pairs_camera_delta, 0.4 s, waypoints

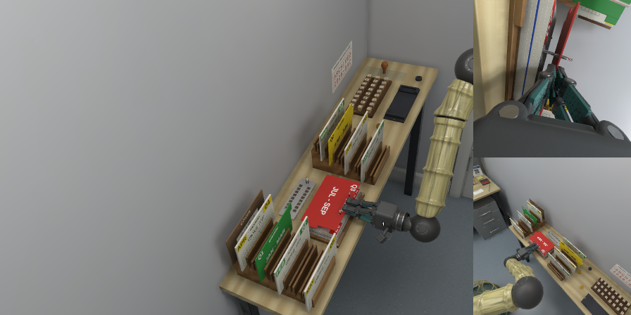R 360 156 1547, -84 -22 50, -22 -71 -67, 2. Base. Camera 1317, -17 -70 -70

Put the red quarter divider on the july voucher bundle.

position x=+1 y=+3 z=+4 rotation rx=+0.0 ry=+0.2 rz=-0.2 grip=-2 | base forward=+0 left=+0 turn_left=+0.0
